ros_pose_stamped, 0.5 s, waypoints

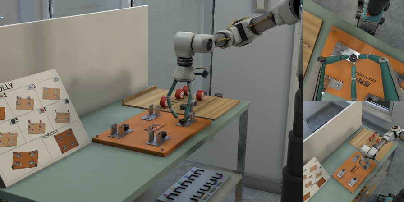R 461 -139 58, 0 0 -100, 30 95 0, 38, tips 0 -25 200, 22 13 199, -22 13 200. Base. Camera 143 1662 636, 23 -93 -27, -97 -24 0
pose: {position: {x: 0.4612, y: -0.1389, z: 0.0581}, orientation: {x: 0.150, y: 0.989, z: 0.000, w: 0.002}}
gripper: {position: 0.0377}
thumb: {thumb_x: 0.0000, thumb_y: -0.0252, thumb_z: 0.1995}
index: {index_x: 0.0219, index_y: 0.0129, index_z: 0.1995}
middle: {middle_x: -0.0217, middle_y: 0.0129, middle_z: 0.1995}
base: {forward: 0.0000, left: 0.0000, turn_left: 0.000}

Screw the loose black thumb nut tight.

pose: {position: {x: 0.4611, y: -0.1393, z: 0.0581}, orientation: {x: -0.430, y: 0.903, z: 0.003, w: 0.001}}
gripper: {position: 0.0379}
index: {index_x: 0.0219, index_y: 0.0130, index_z: 0.1994}
middle: {middle_x: -0.0218, middle_y: 0.0130, middle_z: 0.1995}
